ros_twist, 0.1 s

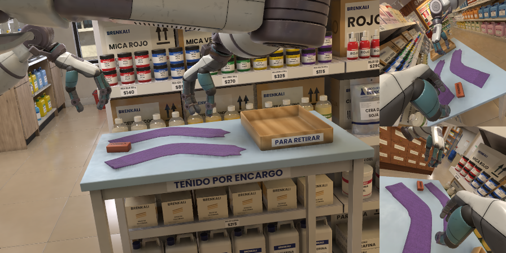R 650 -239 115, -1 0 -100, 29 96 0, 40, tips 21 28 153, 30 88 155, 6 88 154. L 531 84 148, 0 0 -100, -63 78 0, 40, tips 21 -28 153, 30 -88 154, 6 -88 154. Base. Camera -362 -808 406, 82 50 -28, 49 -87 -9

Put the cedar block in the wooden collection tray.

right_twist: {linear: {x: -0.033, y: 0.067, z: 0.002}, angular: {x: 0.00, y: 0.00, z: -0.26}}
right_gripper: {position: 0.041}
right_thumb: {thumb_x: 0.000, thumb_y: 0.000, thumb_z: 0.000}
right_index: {index_x: 0.000, index_y: 0.000, index_z: 0.000}
right_middle: {middle_x: 0.000, middle_y: 0.014, middle_z: -0.001}
left_twist: {linear: {x: 0.033, y: 0.039, z: 0.001}, angular: {x: 0.00, y: 0.00, z: 0.17}}
left_gripper: {position: 0.040}
left_thumb: {thumb_x: 0.000, thumb_y: 0.000, thumb_z: 0.000}
left_index: {index_x: 0.000, index_y: 0.000, index_z: 0.000}
left_middle: {middle_x: 0.000, middle_y: 0.000, middle_z: 0.000}
cmd_vel: {linear: {x: 0.000, y: 0.000}, angular: {z: 0.00}}
